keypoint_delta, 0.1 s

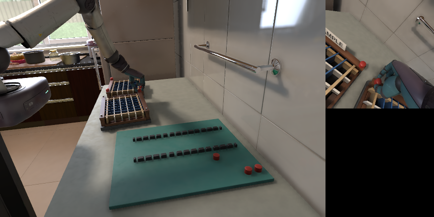R -158 354 1107, 4 100 1, 97 -4 23, 8, tips 15 32 124, 16 65 125, 7 44 70, -9 40 63, -20 37 58. Base. Camera 437, -3 40 92, 100 6 0

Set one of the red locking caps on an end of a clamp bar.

R503492501491499497500500499t500498500i500502500m500500501r500500500l500500500
